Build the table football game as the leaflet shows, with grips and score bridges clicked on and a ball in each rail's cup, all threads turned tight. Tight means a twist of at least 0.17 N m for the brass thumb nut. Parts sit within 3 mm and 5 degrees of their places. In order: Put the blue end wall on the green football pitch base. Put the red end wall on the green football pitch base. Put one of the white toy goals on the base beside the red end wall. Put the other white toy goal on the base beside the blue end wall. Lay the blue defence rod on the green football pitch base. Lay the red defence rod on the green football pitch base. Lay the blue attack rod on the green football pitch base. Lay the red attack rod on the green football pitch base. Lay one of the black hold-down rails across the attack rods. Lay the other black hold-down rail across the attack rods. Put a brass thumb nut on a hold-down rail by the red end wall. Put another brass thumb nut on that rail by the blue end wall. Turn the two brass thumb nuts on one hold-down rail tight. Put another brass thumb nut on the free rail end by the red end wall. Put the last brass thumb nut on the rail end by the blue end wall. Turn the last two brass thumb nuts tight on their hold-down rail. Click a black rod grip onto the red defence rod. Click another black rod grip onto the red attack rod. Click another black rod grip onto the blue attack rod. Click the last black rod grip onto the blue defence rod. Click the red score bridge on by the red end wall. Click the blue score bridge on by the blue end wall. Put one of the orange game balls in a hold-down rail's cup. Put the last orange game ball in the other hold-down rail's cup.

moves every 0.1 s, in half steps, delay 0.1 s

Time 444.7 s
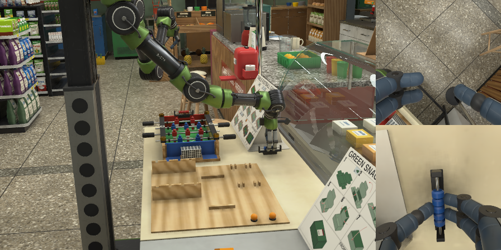C518 R582675720500600501509500400010t500487644i512514646m488513647e501599683 L467594905476594524570500571036t500527629i512474630m488474631e448608828

R395434458
R369436465501500502500
R352444479
R346450492
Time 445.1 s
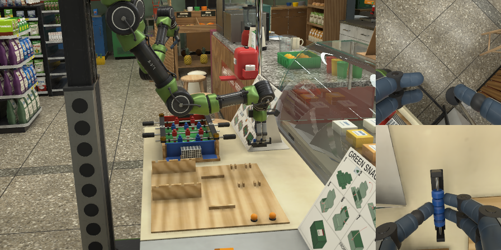C518 R567663713501600501509501400010t500487644i512514646m488513647e483612678 L467594905476594524570500571036t500527629i512474630m488474631e448608828

R343458505499498503500
R344462513
R342470518
R341476521
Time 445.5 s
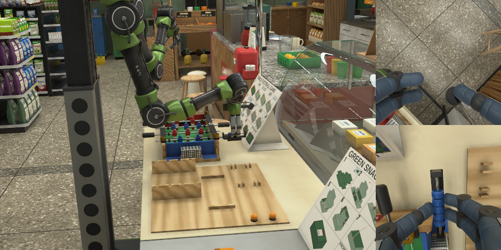C518 R540655713501600501510501400009t500487644i512514646m488513647e460621675 L467594905476594524570500571036t500527629i512474630m488474631e448608828

R346486521
R354494520
R371506514501498502500
R393514509
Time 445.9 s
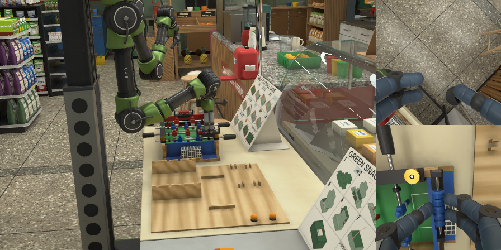C518 R513652717501600500510500401009t500487644i512514646m488513647e437623669 L467594905476594524570500571036t500527629i512474630m488474631e449608828

R422522505
R449526503
R474520500
R488510498
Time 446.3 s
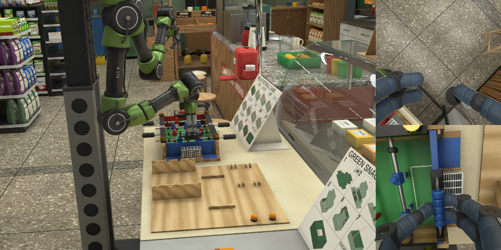C518 R497655718500600500511500401009t500487644i512514646m488513647e424621662 L467594905476594524570500571036t500527629i512474630m488474631e449608828

hold
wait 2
R499500498
R500504500498500501500
R500506500
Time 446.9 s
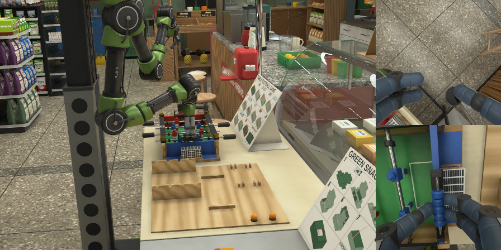C518 R496657718500600501511501401009t500487644i512514646m488513647e423621662 L467594905476594524570500571036t500527629i512474630m488474631e449608828

R501506502496500502500
R500506500
R500508500
R497508499
